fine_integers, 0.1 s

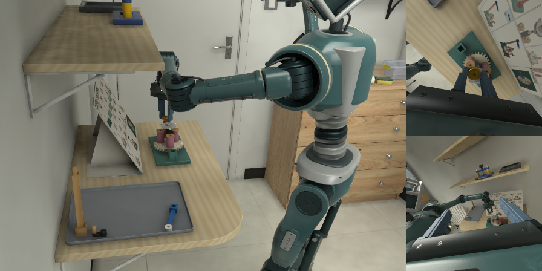R 355 -270 572, 27 96 -7, 95 -28 -12, 110. L 534 176 168, 0 0 -100, 100 -3 0, 28. Base. Camera -305 1224 729, 49 -76 -43, -83 -56 4
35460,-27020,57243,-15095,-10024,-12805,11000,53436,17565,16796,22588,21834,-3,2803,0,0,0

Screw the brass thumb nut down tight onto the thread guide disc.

35448,-27025,57267,-15090,-10021,-12804,11000,54165,15930,17629,20800,23488,-12,0,-28,4,1
